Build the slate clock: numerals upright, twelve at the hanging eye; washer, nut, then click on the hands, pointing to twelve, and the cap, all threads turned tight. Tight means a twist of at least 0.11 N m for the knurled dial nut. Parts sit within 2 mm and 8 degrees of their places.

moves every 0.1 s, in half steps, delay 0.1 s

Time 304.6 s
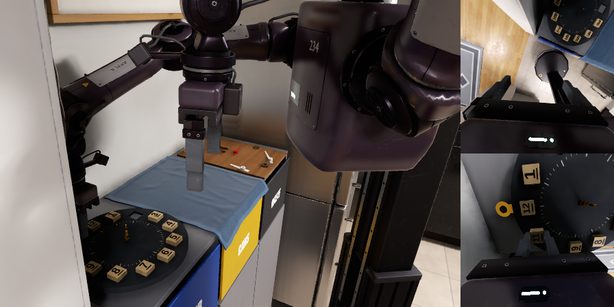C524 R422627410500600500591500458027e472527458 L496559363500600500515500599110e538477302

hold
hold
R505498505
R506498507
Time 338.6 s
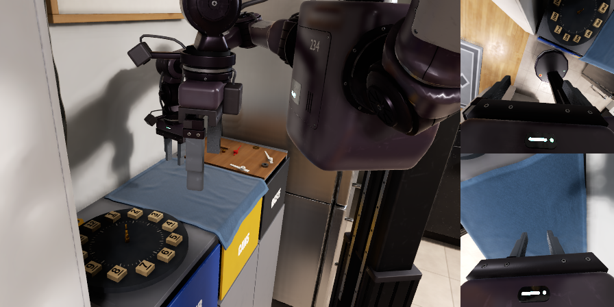C524 R467619500500600500419500558040e527524540 L496559364500600500515500599110e538477302

R566500602500506500500e606520515
R573502597502506500500
R578502591502506500500
R581502589502506500500e591490494
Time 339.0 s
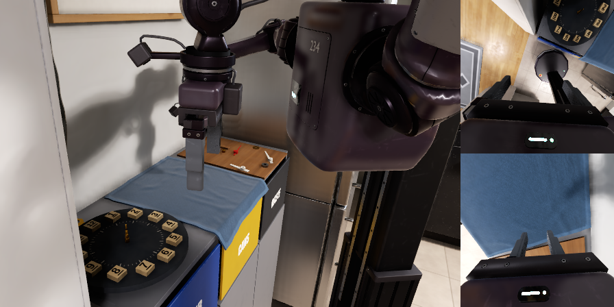C524 R482620523500600500422500562040e552528543 L496559364500600500515500599110e538477302

R585502588500506500500e582470490
R587500587500506500500e577468485
R585500586502506500500
R587502585502506500500
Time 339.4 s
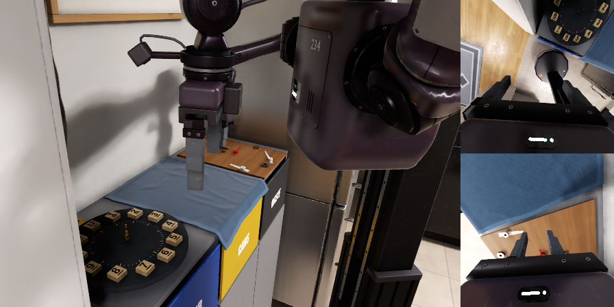C524 R501621543500600500424500566040e570522539 L496558364500600500515500599110e538476302

R587502587500506500500
R585500586500506500500e543490480
R584502584500506500500e535492484
R581506578500506500500e524496489 Le498498500
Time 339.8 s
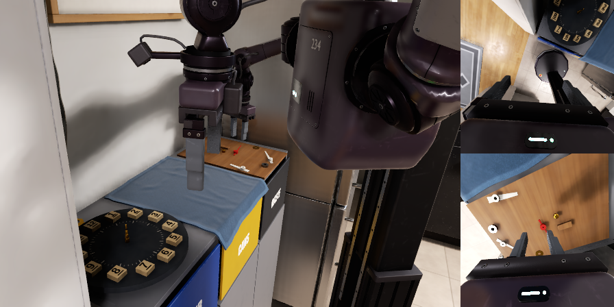C524 R519622563500600500427500569040e580519535 L496559364500600500515500599110e538477302

R570516568502506500500
R559524554502504500500
R537528537
R516534515
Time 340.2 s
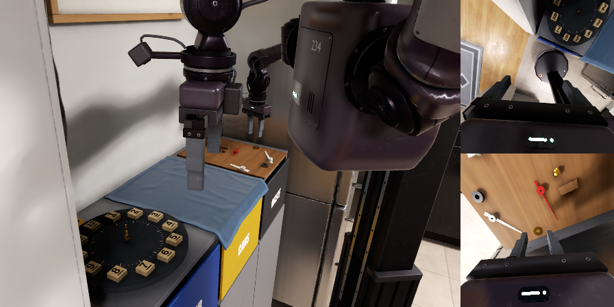C524 R534626577500600500430500571040e581519534 L496558364500600500515500599110e538477302

R505528503
hold
hold
hold
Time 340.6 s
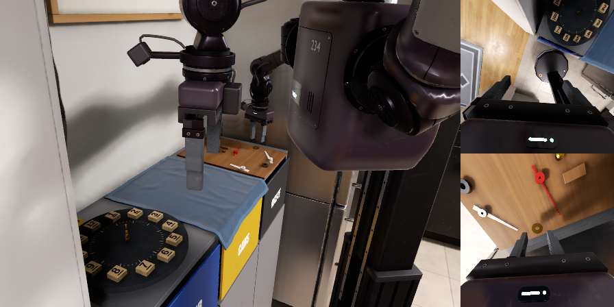C524 R535631578500600500430500571040e580520535 L495559364500600500515500599110e538477302

hold
hold
R502500498
R499500494
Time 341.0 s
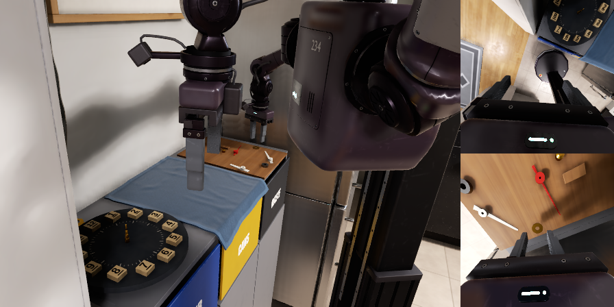C524 R535631578500600500430500571040e580520535 L496559364500600500515500599110e538477302

hold
hold
R504508499500502500500
R504520499
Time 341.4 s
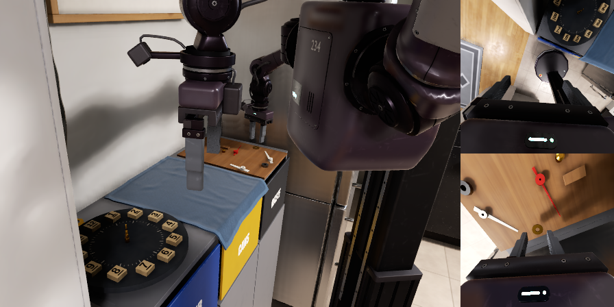C524 R534632578500600500430500572040e579521535 L496559364500600500515500599110e538477302

R502526500
R500524500
R504520499
R503516497e498516500
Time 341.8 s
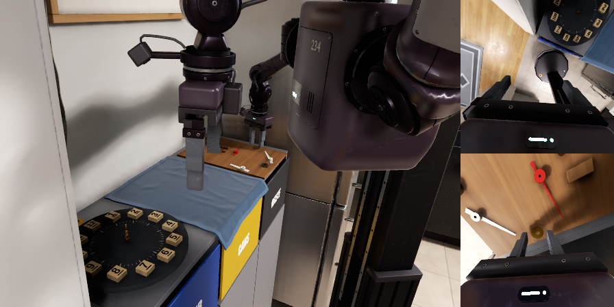C524 R535637578500600500431500572040e577523536 L496559364500600500515500599110e538477302

R502510498e498512500
R503508497
hold
hold
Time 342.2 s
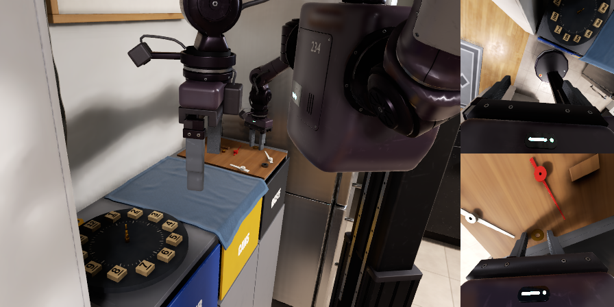C524 R535639578500600500431500572040e577525536 L496559364500600500515500599110e538478302

hold
R502502498500500500477
hold
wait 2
R500502500
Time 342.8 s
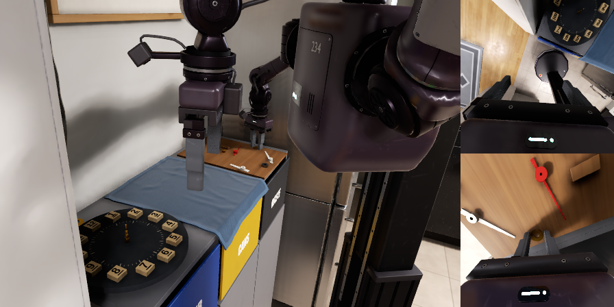C524 R534639578500600500431500572027e577525536 L496559364500600500515500599110e538478302

hold
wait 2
R502484500
R502466498
R498450490
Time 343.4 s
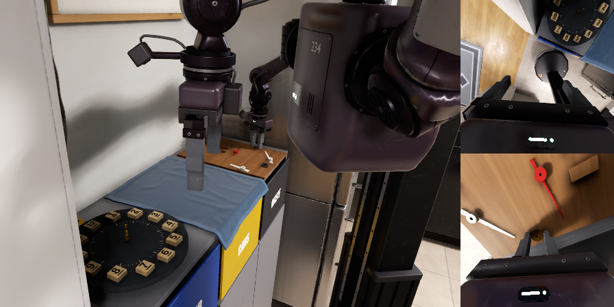C524 R534637578500600500431500572027e578523536 L496559364500600500515500599110e538478302

R488440482
R469444460
R447456438e507500496
R430474423
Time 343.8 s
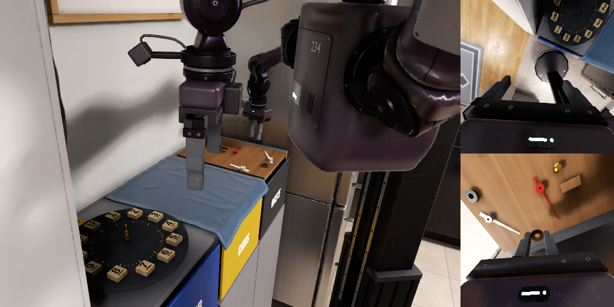C524 R529625572500600500431500572027e582520534 L496559364500600500515500599110e538478302

R422486417498498500500
R422492415
R421492413
R423492411e449516521
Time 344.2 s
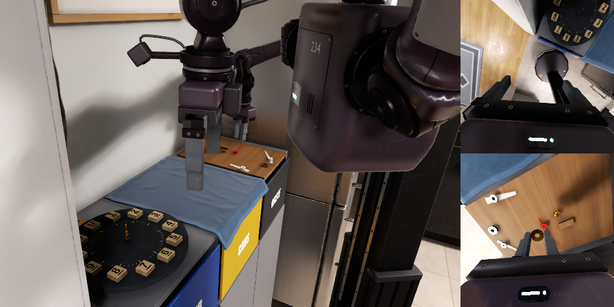C524 R513622556500600500430500571027e577521536 L496559364500600500515500599110e538478302

R423494411e437518522
R423494413500498500500e421514522
R421494413e414510519
R421494413
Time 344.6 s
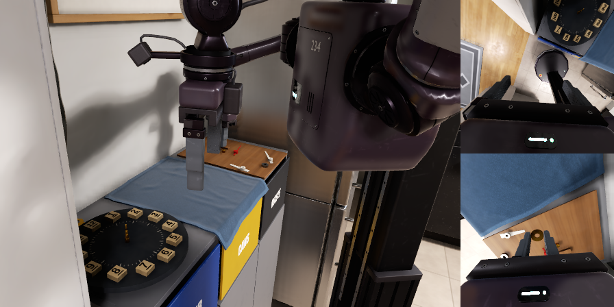C524 R493621534500600500429500571027e558524542 L496559364500600500515500599110e538477302

R425494412
R430492407
R435492402
R443492398500498502500
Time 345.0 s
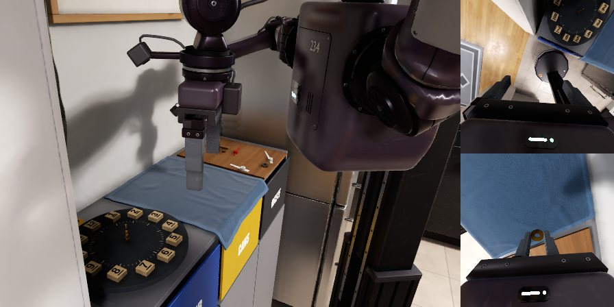C524 R476620514500600500429500571027e536525542 L496559364500600500515500599110e538477302

R452492394
R461494390498498500500
R467494387e399496461
R474492385
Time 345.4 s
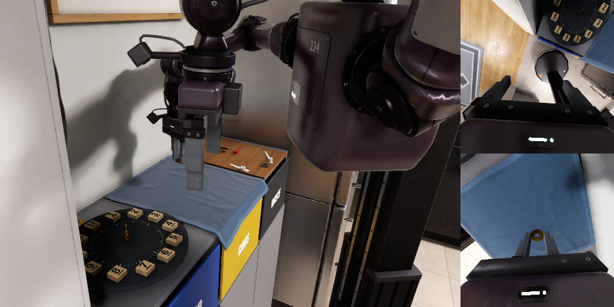C524 R465619490500600500429500570027e514525536 L496559364500600500515500599110e538477302

R476492384
R480494384
R480494384500498500500e409496424
R478494384e411484413
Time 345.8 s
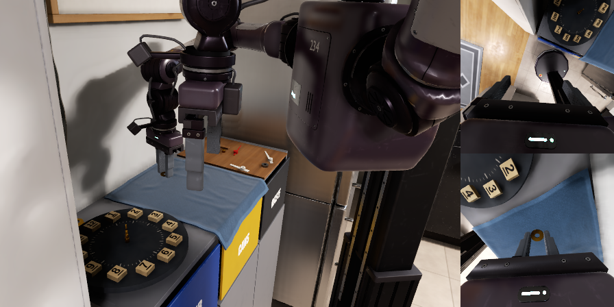C524 R460618464500600500428500570027e493525521 L496559364500600500515500599110e538477302

R476492384e424488406
R478492384e432482398
R481494385e441478392
R481494394e454472393
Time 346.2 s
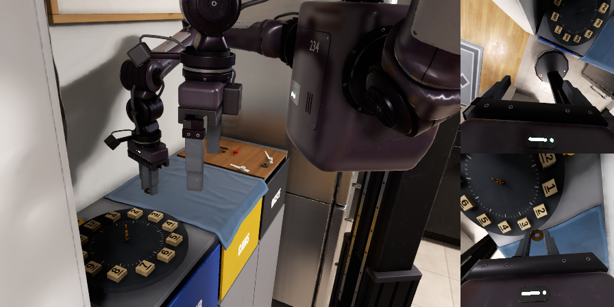C524 R455617442500600500428500569027e481522505 L496559364500600500515500599110e538477302

R482496402e466484401
R484496418
R490502435
R492512457498498500500
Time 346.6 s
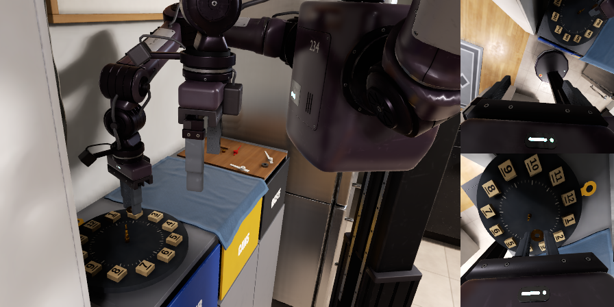C524 R450616418500600500428500569027e472519481 L496559363500600500515500599110e538477302

R495516477
R500510492
hold
hold
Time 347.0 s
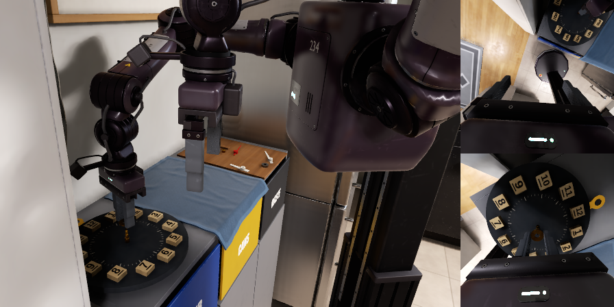C524 R449619413500600500427500569027e472521477 L496559363500600500515500599110e538477302

hold
hold
hold
R501498504
hold
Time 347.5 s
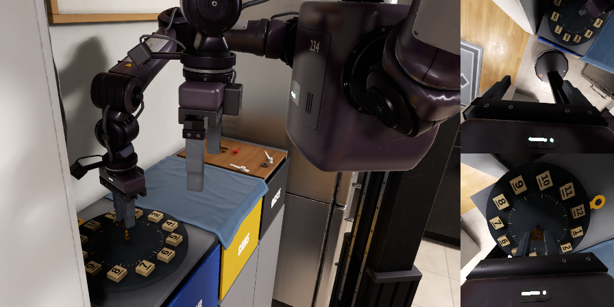C524 R449619413500600499427500569027e472521477 L496559363500600500515500599110e538477302

hold
hold
R503510503
R503522503
